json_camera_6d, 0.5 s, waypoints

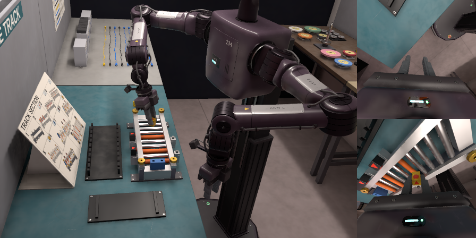R -111 7 1429, 21 89 40, 44 -45 78, 21. L 105 232 1073, -9 84 53, 67 -34 65, 33. Base. Camera 898, 8 -84 -53
{"right": {"position": [-0.111, 0.007, 1.429], "rotation": [-0.874, -0.008, 0.486, 0.437, -0.452, 0.778], "gripper": 0.021}, "left": {"position": [0.105, 0.232, 1.073], "rotation": [-0.734, -0.414, 0.539, 0.674, -0.344, 0.654], "gripper": 0.033}, "base": [0.000, 0.000, 0.000]}

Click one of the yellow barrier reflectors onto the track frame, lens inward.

{"right": {"position": [-0.022, 0.035, 1.395], "rotation": [-0.959, 0.281, 0.025, -0.137, -0.541, 0.830], "gripper": 0.000}, "left": {"position": [0.105, 0.233, 1.073], "rotation": [-0.734, -0.414, 0.539, 0.674, -0.343, 0.654], "gripper": 0.033}, "base": [0.000, 0.000, 0.000]}
